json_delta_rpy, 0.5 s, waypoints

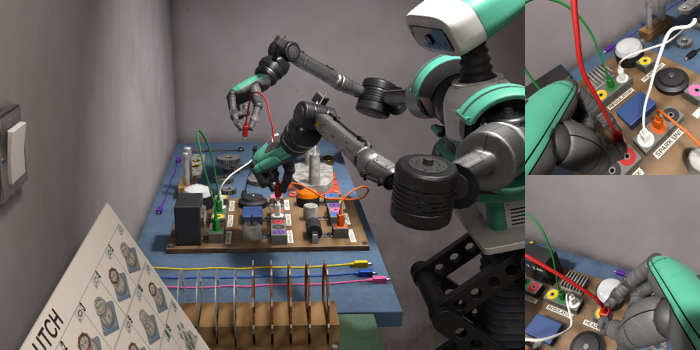R 547 -186 187, -5 57 -82, 100 8 -1, 1, tips 15 36 124, 16 59 125, 7 44 66, -10 42 59, -22 41 53. L 477 30 106, -12 -36 -93, -94 35 -1, 0, tips 15 -36 124, 17 -58 126, 7 -45 63, -10 -43 56, -22 -42 51. Base. Camera 494 1531 591, 1 -96 -29, -100 0 -2

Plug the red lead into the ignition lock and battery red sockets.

{"right": {"position": {"x": 0.4, "y": 1.3, "z": -20.4}, "rotation": {"roll": 6.3, "pitch": 0.5, "yaw": -4.2}, "grip": 0.00, "thumb": {"thumb_x": -0.3, "thumb_y": 4.7, "thumb_z": -1.3}, "index": {"index_x": 0.5, "index_y": -5.7, "index_z": -2.3}, "middle": {"middle_x": -0.1, "middle_y": 0.1, "middle_z": -0.7}, "ring": {"ring_x": 0.0, "ring_y": 0.0, "ring_z": 0.1}, "little": {"little_x": 0.4, "little_y": 0.0, "little_z": 0.0}}, "left": {"position": {"x": 0.4, "y": 1.4, "z": -38.3}, "rotation": {"roll": 0.2, "pitch": -0.4, "yaw": 0.7}, "grip": 0.00, "thumb": {"thumb_x": 1.6, "thumb_y": -12.0, "thumb_z": -4.0}, "index": {"index_x": 1.6, "index_y": 12.2, "index_z": -4.2}, "middle": {"middle_x": 0.0, "middle_y": 0.0, "middle_z": -0.1}, "ring": {"ring_x": 0.2, "ring_y": 0.5, "ring_z": 0.1}, "little": {"little_x": 0.4, "little_y": 0.1, "little_z": 0.0}}, "base": {"forward": 0.0, "left": -0.1, "turn_left": 0.0}}
